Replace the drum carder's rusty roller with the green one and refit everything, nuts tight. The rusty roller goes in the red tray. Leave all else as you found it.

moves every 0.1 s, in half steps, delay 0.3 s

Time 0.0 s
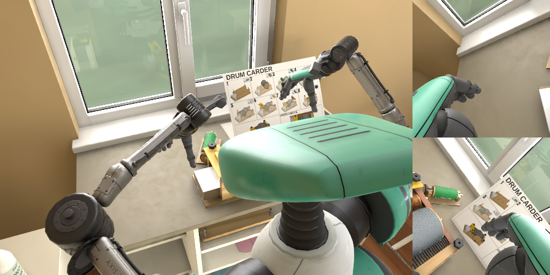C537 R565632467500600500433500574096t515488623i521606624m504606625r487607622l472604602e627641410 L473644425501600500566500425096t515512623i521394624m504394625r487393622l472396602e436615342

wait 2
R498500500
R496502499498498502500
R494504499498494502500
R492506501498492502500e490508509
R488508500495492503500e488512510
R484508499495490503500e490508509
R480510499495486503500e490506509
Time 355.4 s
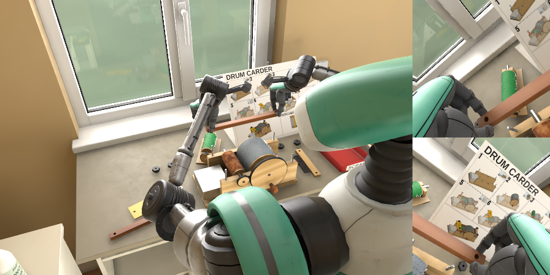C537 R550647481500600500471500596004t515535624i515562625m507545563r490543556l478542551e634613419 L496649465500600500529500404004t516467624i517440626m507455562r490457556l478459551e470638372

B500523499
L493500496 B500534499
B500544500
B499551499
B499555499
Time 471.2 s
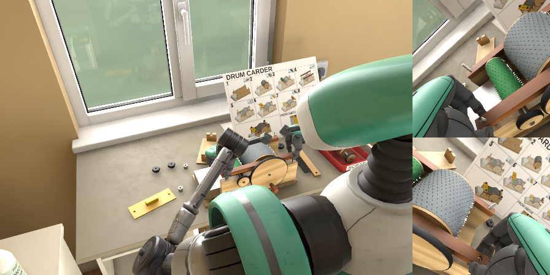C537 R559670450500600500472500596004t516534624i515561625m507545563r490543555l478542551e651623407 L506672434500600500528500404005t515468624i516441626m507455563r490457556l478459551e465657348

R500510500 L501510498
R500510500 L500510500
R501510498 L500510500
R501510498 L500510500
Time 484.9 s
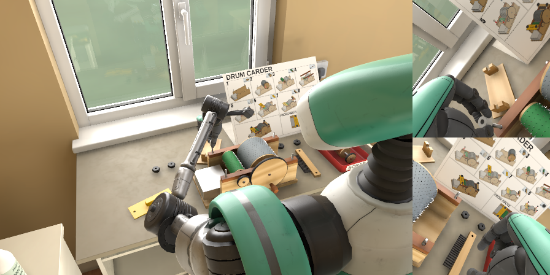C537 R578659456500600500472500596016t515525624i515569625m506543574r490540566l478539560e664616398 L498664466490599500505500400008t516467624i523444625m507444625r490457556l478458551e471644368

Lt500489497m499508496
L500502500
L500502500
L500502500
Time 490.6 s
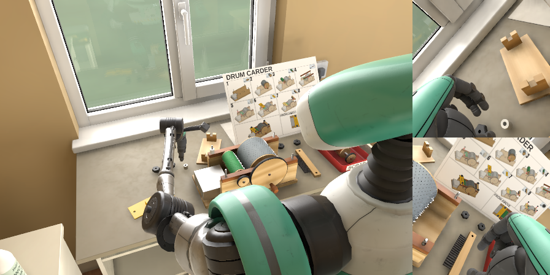C537 R578659456500600500472500596016t515525624i515569625m506543574r490540566l478539560e664616398 L469687477499600500504500400029t515475625i523431625m506431625r490460566l478461560e470643368

hold
hold
L510508501
L518516501
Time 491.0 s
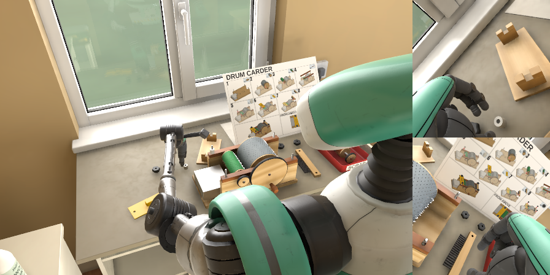C537 R578659456500600500472500596016t515525624i515569625m506543574r490540566l478539560e664616398 L469691477500600500504500400029t515475625i523431625m506431625r490460566l478461560e471643368

L515522500
L508526500
L502526499
L501520498
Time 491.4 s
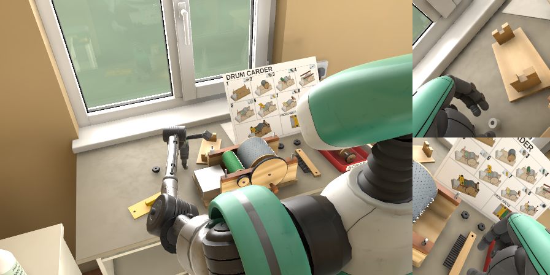C537 R578659456500600500472500596016t515525624i515569625m506543574r490540566l478539560e664616398 L471694477499600500504500400029t515475625i523431625m506431625r490460566l478461560e472645368

L500510500
hold
hold
L501498498t500496500i500501501m500503500
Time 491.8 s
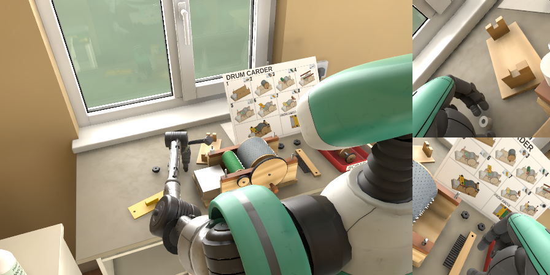C537 R578659456500600500472500596016t515525624i515569625m506543574r490540566l478539560e664616398 L472698477500600500504500400029t515475625i523431625m506431625r490460566l478461560e473645368

Lt500494500i500503501m500505500
L501500498t500494500i500504500
Lt500495500i500506500m500505500
Lt500495500i500506500m500505500
Lt500495500i500505500m500505500
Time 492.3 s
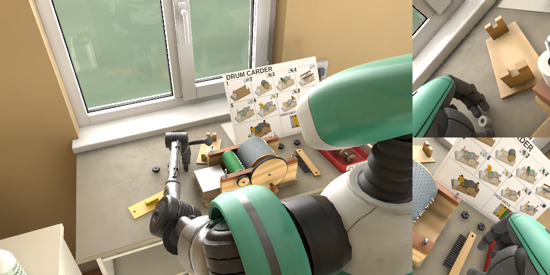C537 R578659456500600500472500596016t515525624i515569625m506543574r490540566l478539560e664616398 L472698477500600500504500400021t515470625i523433626m506435625r490460566l478461560e473646368

Lt500495500i500506500m500505500
Lt500499500i500506500m501500500
Li500506499m500500499
Li500505499
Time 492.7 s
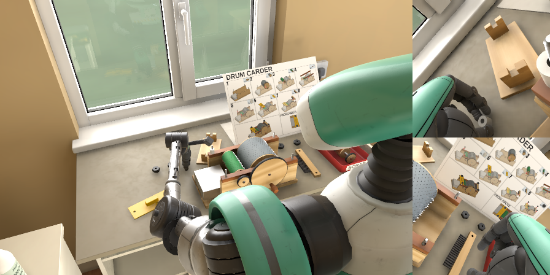C537 R578659456500600500472500596016t515525624i515569625m506543574r490540566l478539560e664616398 L472698476500600500504500400011t515466625i524440626m506440626r490460566l478461560e473646368

Lt500492498i500502499m500504499
Lt501487496i499502499m500506498r500500497l500500497
Ll501500497
Lt501490497i499504499r500500497
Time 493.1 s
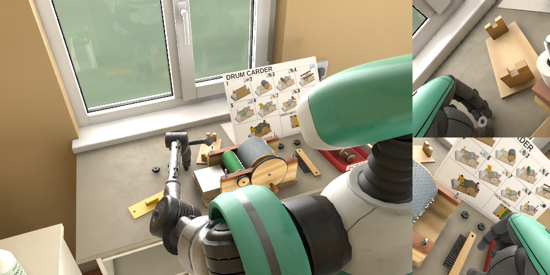C537 R578659456500600500472500596016t515525624i515569625m506543574r490540566l478539560e664616398 L472698476500600500504500400008t515465625i524444625m506440625r490460566l478461559e473646368

Lr500500497l501499498
L500496500i499505498r500500497l500500498
L500484500t500490497m500506498r500500497l500500498
L500468500r500500497l500500498
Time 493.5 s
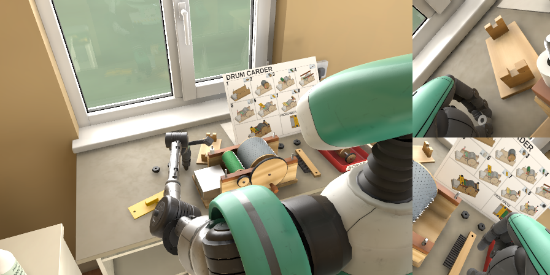C537 R578659456500600500472500596016t515525624i515569625m506543574r490540566l478539560e664616398 L472698476500600500504500400007t516464625i524443626m506440625r490460562l479460556e473646368

L501448498l500499498
L501434496r500499498l500499498e478486498
L506422493t501489496m499507497l500499498
L511414489t501488496i499505498m499508497r500499498
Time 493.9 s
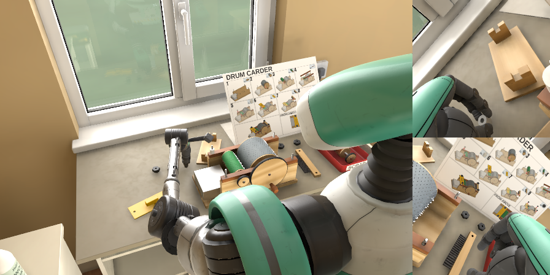C537 R578659456500600500472500596016t515525624i515569625m506543574r490540566l478539560e664616398 L472690476499600500504500400007t515464625i524444625m507440626r490460558l479460553e471645368

L517412484500500500500r499499499l500499499
L519420476r499499499l500499499
L527430468r499498499
L533440461
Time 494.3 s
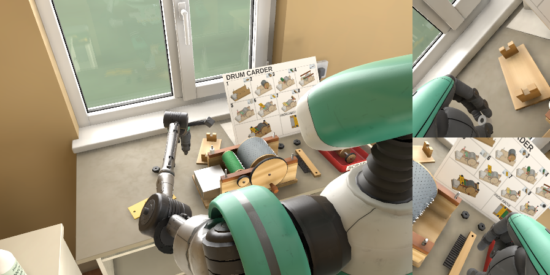C537 R578659456500600500472500596016t515525624i515569625m506543574r490540566l478539560e664616398 L474674474499600500504500400006t516464624i524444625m506441626r490459557l478459551e467642367

L539454455
L543466448498498499500
L549478441
L557488435
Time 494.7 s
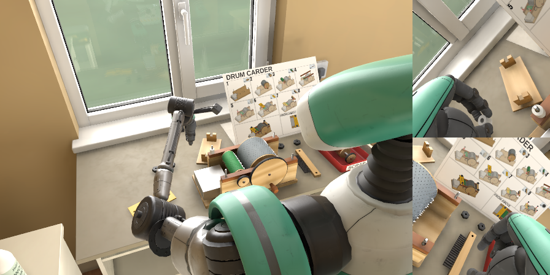C537 R578659456500600500472500596016t515525624i515569625m506543574r490540566l478539560e664616398 L481661466499600501504501400006t516464624i524444625m506441626r490457556l478458551e464642364

L563494430498500501500
L566498427
L563502428e496518476
L558504433
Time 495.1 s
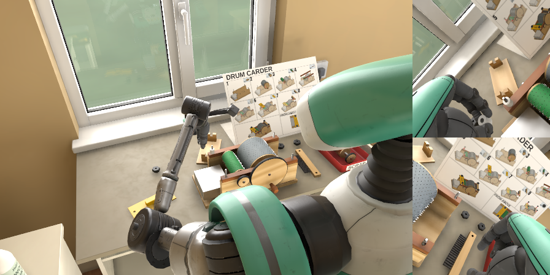C537 R578659456500600500472500596016t515525624i515569625m506543574r490540566l478539560e664616398 L493657452498600501505501400006t516464624i524444625m506441626r490457556l478458551e462647358

L548506445
L538510459
L521516477
L509520490
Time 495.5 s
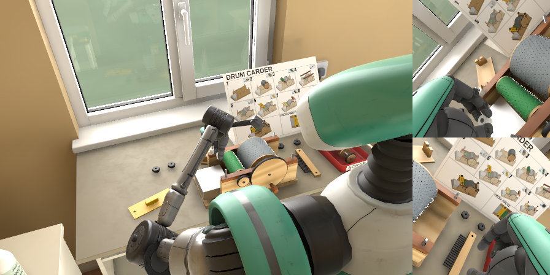C537 R578659456500600500472500596016t515525624i515569625m506543574r490540566l478539560e664616398 L505658437498600500505500400006t516464624i524444625m506441626r490457556l478458551e462651354

hold
L500504500
hold
hold
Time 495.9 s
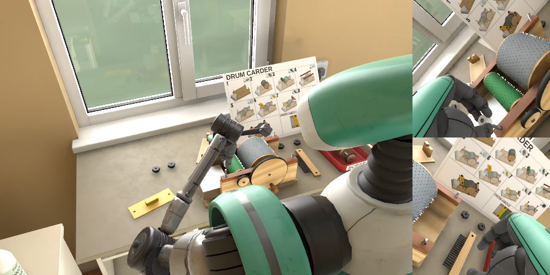C537 R578659456500600500472500596016t515525624i515569625m506543574r490540566l478539560e664616398 L508661434498600500505500400006t516464624i524444625m506441626r490457556l478458551e462653352

hold
L498502499
L496506499499500502500
L496510499
L499510498
L501508498
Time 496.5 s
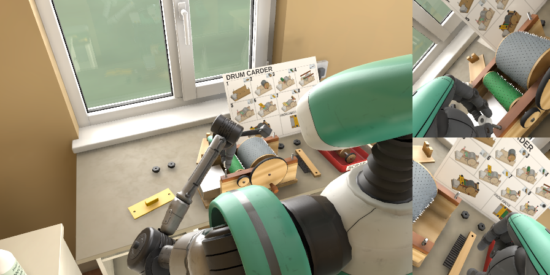C537 R578659456500600500472500596016t515525624i515569625m506543574r490540566l478539560e664616398 L508662434498600499505499400006t516464624i524444625m506441626r490457556l478458551e462653351

L500506500
hold
hold
hold
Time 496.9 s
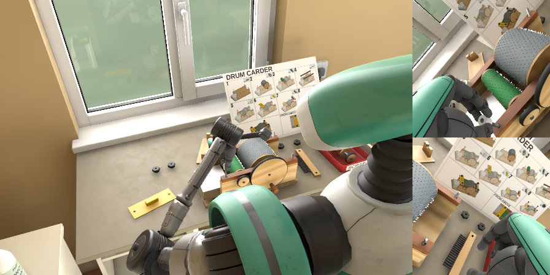C537 R578659456500600500472500596016t515525624i515569625m506543574r490540566l478539560e664616398 L507663434498600499505499400006t516464624i524444625m506441626r490457556l478458551e462654350

hold
L500500500
L500502500
Lt500488496m500508496
L501502498
L501502498
L500502500
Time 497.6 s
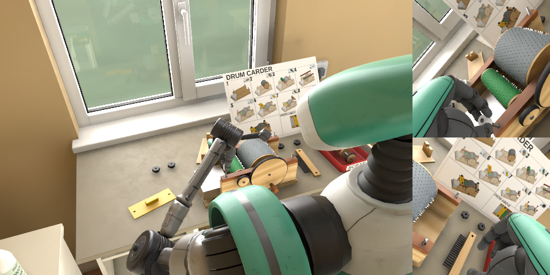C537 R578659456500600500472500596016t515525624i515569625m506543574r490540566l478539560e664616398 L507664434498600499505499400006t516464624i524444625m506441626r490457556l478458551e462654350

L500502500
L500502500
L500502500
L500502500
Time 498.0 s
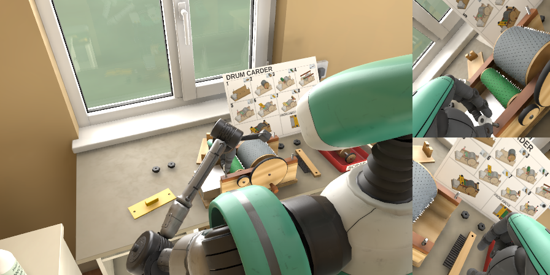C537 R578659456500600500472500596016t515525624i515569625m506543574r490540566l478539560e664616398 L507665434498600499505499400006t516464624i524444625m506441625r490457556l478458551e462654350

L500502500
L500502500
L500502500
L501502498
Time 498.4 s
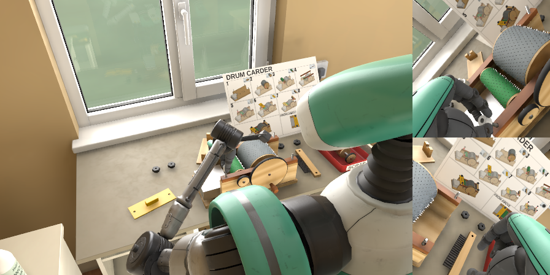C537 R578659456500600500472500596016t515525624i515569625m506543574r490540566l478539560e664616398 L507665434498600499505499400006t516464624i524444625m506441625r490457556l478458551e462654350

hold
hold
hold
L500502500
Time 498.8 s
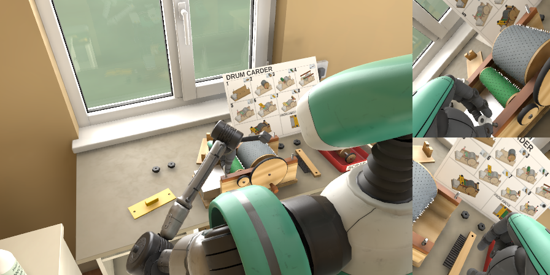C537 R578659456500600500472500596016t515525624i515569625m506543574r490540566l478539560e664616398 L507666434498600499505499400006t516464624i524444625m506441625r490457556l478458551e462654349

L500506500
L500508500
L500510500
L498510499
L500510500
L500508500
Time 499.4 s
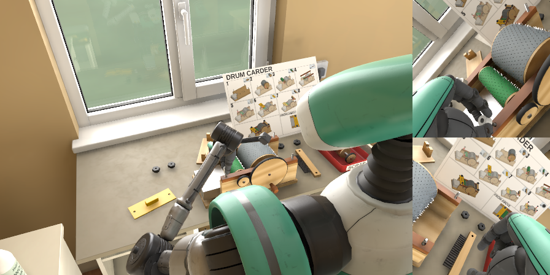C537 R578659456500600500472500596016t515525624i515569625m506543574r490540566l478539560e664616398 L508667434498600499505499400006t516464624i524444625m506441625r490457556l478458551e462655349

L500508500
L500510500
L501510498
L501510498
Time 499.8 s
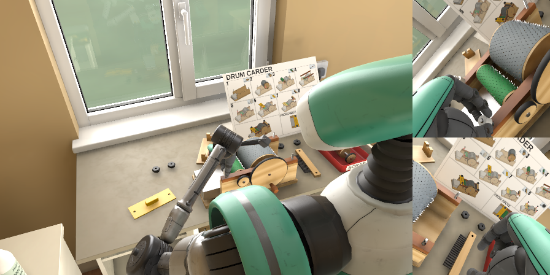C537 R578659456500600500472500596016t515525624i515569625m506543574r490540566l478539560e664616398 L507669434498600499505499400006t516464624i524444625m506441625r490457556l478458551e462655348

L500508500
L500506500
hold
hold
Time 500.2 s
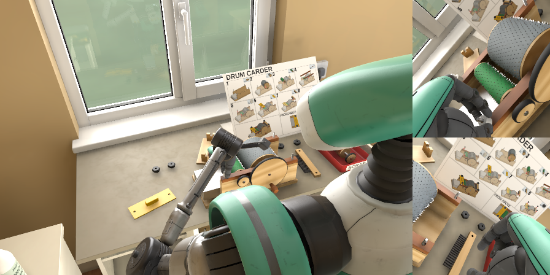C537 R578659456500600500472500596016t515525624i515569625m506543574r490540566l478539560e664616398 L507672434498600499505499400006t516464624i524444625m506441625r490457556l478458551e462656347

L500500500t499491497i499503499m500506497
L499498502t500497499i500501500m500502499
Lt500501500i500499500m500499500
Lt500501500i500499500m500499500
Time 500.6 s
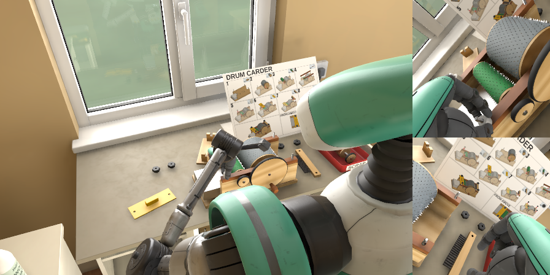C537 R578659456500600500472500596016t515525624i515569625m506543574r490540566l478539560e664616398 L507672434498600499505499400007t516464624i524444625m506441625r490457556l478458551e462656346

Lt500501500i500498500m500498500
Lt500502500i500497500m500498500
Lt500506500i500493500m500494500r500501501l500501501
Lt500509500i500490500m500491500r500501502l500500503
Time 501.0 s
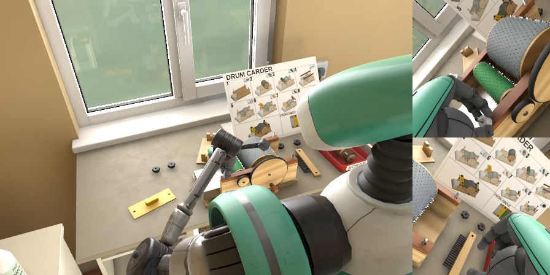C537 R578659456500600500472500596016t515525624i515569625m506543574r490540566l478539560e664616398 L507672434498600499505499400011t515467625i524442625m506439625r490457556l478458551e462656347

Lm500494500r500502506l500501504
L501492498i500495500r500501504l501502506
L501476498r501502504
L500464500r501501503l500500502
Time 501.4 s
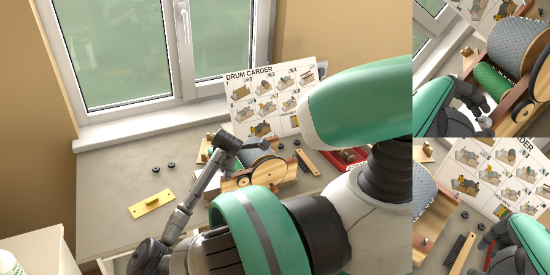C537 R578659456500600500472500596016t515525624i515569625m506543574r490540566l478539560e664616398 L507672434498600499505499400027t515474625i524433625m506431625r490459559l478458553e462656347

L500462500r500501503l500500502
L500472500
L500486500r500499502l501501502
hold
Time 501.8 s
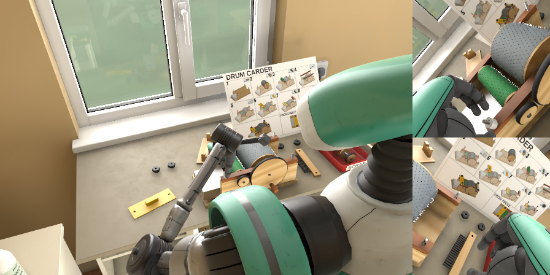C537 R578659456500600500472500596016t515525624i515569625m506543574r490540566l478539560e664616398 L507665434498600499505499400030t515476625i524431625m506431625r490461564l478460558e462654349

hold
hold
Lt500501500i500498501
Lt499507501i498490502m499507496
Lt500520502i496478502m499519480
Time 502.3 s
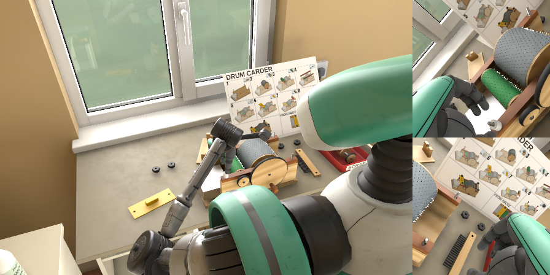C537 R578659456500600500472500596016t515525624i515569625m506543574r490540566l478539560e664616398 L507664434498600499505499400030t515476625i524431625m506431625r491460566l479461560e462654350

Lt500530500i494471499m499525462
Lt500528497i494475496m500516459
Li497486496m501505472
Li497495498m501501490
Lm501500496
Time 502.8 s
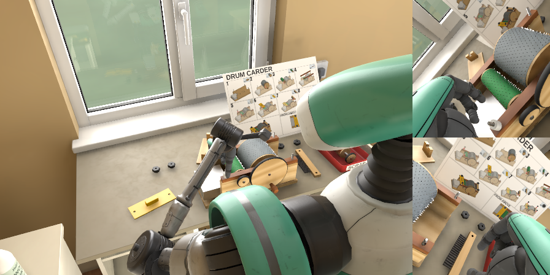C537 R578659456500600500472500596016t515525624i515569625m506543574r490540566l478539560e664616398 L507664434498600499505499400057t515501626i519403627m505455595r491460566l479461560e462654350

hold
E507498
E529493
E558487
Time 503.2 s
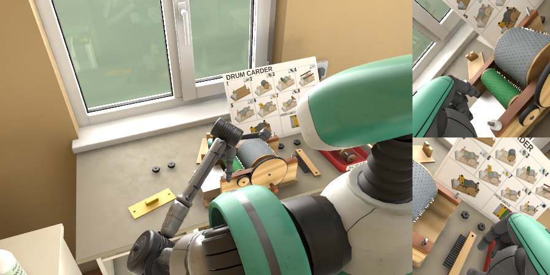C537 R578659456500600500472500596016t515525624i515569625m506543574r490540566l478539560e664616398 L507664434498600499505499400071t515512623i516396624m506457576r491460566l479461560e462654350

E581482
E585481
E567485
hold
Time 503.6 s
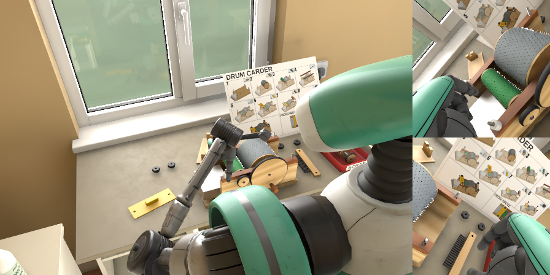C537 R578659456500600500472500596016t515525624i515569625m506543574r490540566l478539560e664616398 L507664434498600499505499400071t515512623i515395624m507456575r491460566l479461560e462654350

hold
hold
hold
hold
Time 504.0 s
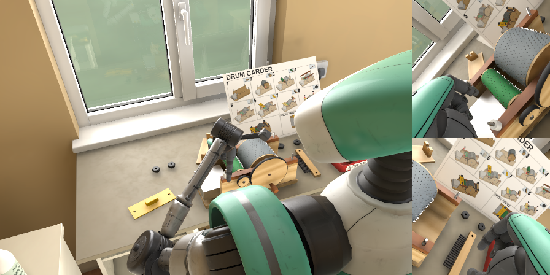C537 R578659456500600500472500596016t515525624i515569625m506543574r490540566l478539560e664616398 L507664434498600499505499400071t515512623i515395624m507456575r491460566l479461560e462654350

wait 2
L487506500500506500500t501495501i500505501
L472512500500514500500t501490501i500511501
L455516501500520500500t500487501i499512501
L442522501501526498500t500487500i500509499
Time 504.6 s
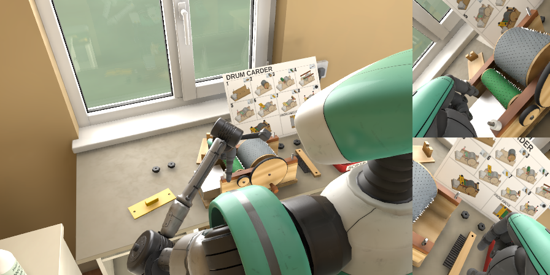C537 R578659456500600500472500596016t515525624i515569625m506543574r490540566l478539560e664616398 L507664434498600499504499400071t515512623i515395624m507456575r491460566l479461560e462654349

L433526502501530498500t500488500i500509499
L429528501498532499500t500498500i500501500
L428526502498532499500t500493500i500507500m500500498r500500499l500500499
L429528503501532498500t500498500i500503500m500500499r499500500l500500499
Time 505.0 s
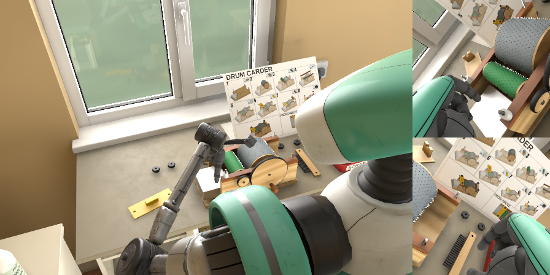C537 R578659456500600500472500596016t515525624i515569625m506543574r490540566l478539560e664616398 L495669434498600500484500401045t515494624i515412625m507456575r491460566l479461560e454652341

L429528503501534498500t500496500i500505500l501500500
L429528501501534498500i500502500r500500501l500500501
L429528501500532500500t500494500i500507500m500500499r500500499l500500499
L429528501498532499500t500501500i500501500m500500501r500500501l500500501
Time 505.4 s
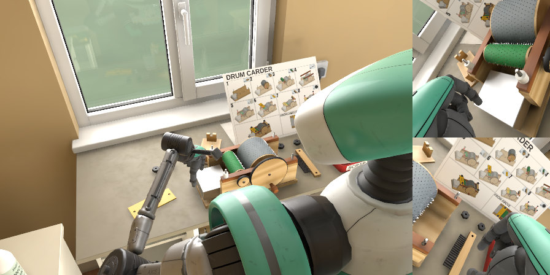C537 R578659456500600500472500596016t515525624i515569625m506543574r490540566l478539560e664616398 L481674435499600500463500407039t515490624i515417625m507456574r490460565l479461559e449648335

L429526503498534499500t500496500i500504500m499500500r500500499l500500499
L429528503500534500500t500501500i500498500m500500501r500500501l500500501
L429528503500534500500i500498500
L431526502500532500500t500501500
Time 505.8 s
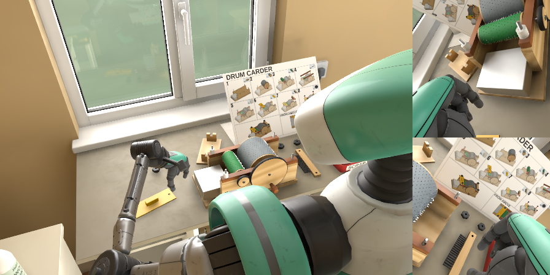C537 R578659456500600500472500596016t515525624i515569625m506543574r490540566l478539560e664616398 L465681436500600500442500419034t515488624i515421625m507456574r490460566l479461560e447646336

L439524501500528500500
L449520499500524500500
L463514500500518500500
L476508501499512502500
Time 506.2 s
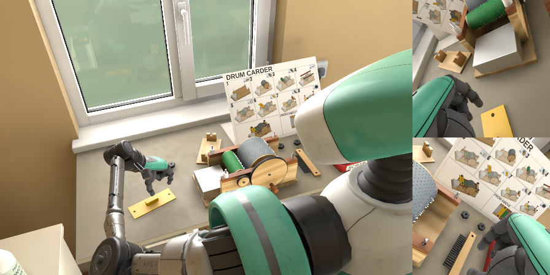C537 R578659456500600500472500596016t515525624i515569625m506543574r490540566l478539560e664616398 L450687436500600500424500435035t515488624i515419625m507456574r490460566l478461560e448643344

L489504501
hold
hold
L505506491
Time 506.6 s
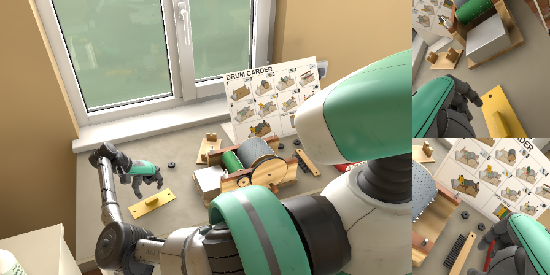C537 R578659456500600500472500596016t515525624i515569625m506543574r490540566l478539560e664616398 L443690437500600500416500445035t515488624i515419625m507456574r490460566l478461560e450640349

L508516484
L507524485
L504526493
L503526497
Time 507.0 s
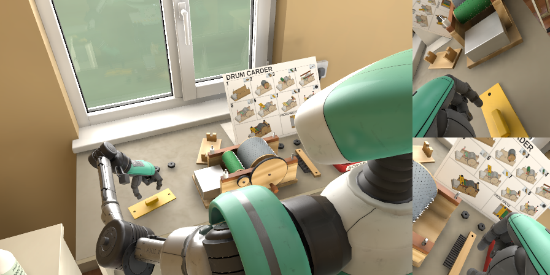C537 R578659456500600500472500596016t515525624i515569625m506543574r490540566l478539560e664616398 L444692435500600500416500445035t515488624i515419625m507456574r490460566l478461560e449642347

L501520498
L500510500
L500502500
hold
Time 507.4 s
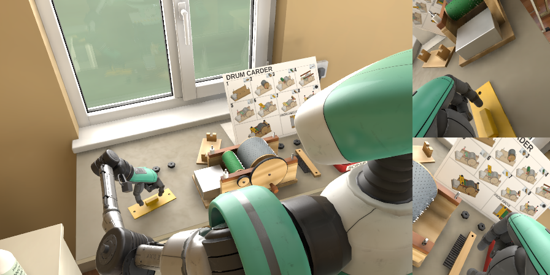C537 R578659456500600500472500596016t515525624i515569625m506543574r490540566l478539560e664616398 L444697434500600500416500445035t515488624i515419625m507456574r490460566l478461560e450644346

hold
Lt500495500i500505500
hold
Lt500495500i500505500
Lt500496500i500505500
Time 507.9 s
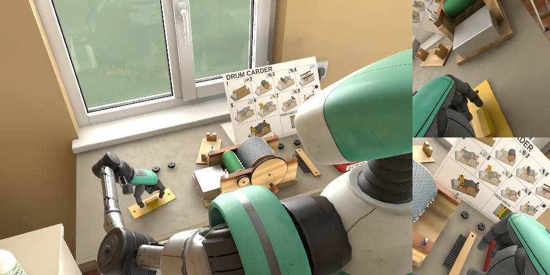C537 R578659456500600500472500596016t515525624i515569625m506543574r490540566l478539560e664616398 L444697434500600500416500445033t515487624i515420625m507456574r490460566l478461560e450644346

Lt500496500i500505500
Lt499500500i500501500
Lt500494499i501506499m500500499r500500499l501500499
Lt501488498i502512498m500500497r500500497l501500497
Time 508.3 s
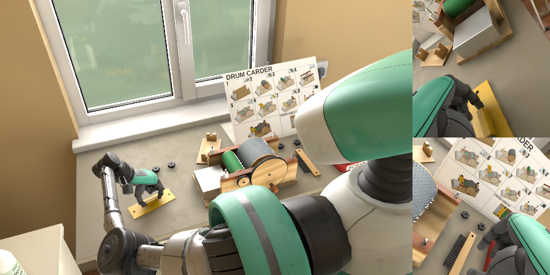C537 R578659456500600500472500596016t515525624i515569625m506543574r490540566l478539560e664616398 L444697434500600500416500445026t515482625i515425626m507456574r490460566l478461560e450644346

Lt502482496i502517496
Lm500500497r500500497l501500497
Lt501482496i501518496m500500497r500500497l501500497
Lm500500497r500500497
Lm500500497r500500497l500500498
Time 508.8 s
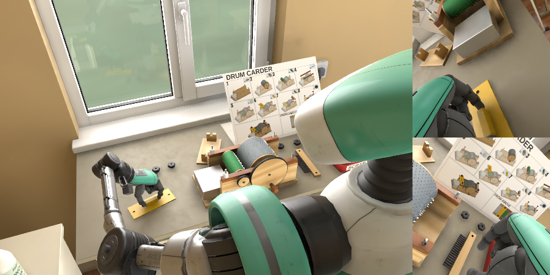C537 R578659456500600500472500596016t515525624i515569625m506543574r490540566l478539560e664616398 L444697434500600500416500445024t515480624i516427625m507456572r490460563l479461557e450644346

Lm500500497r500500497l500500498
hold
Li503518496m500500497r500499498l500499498 E491502
E468507
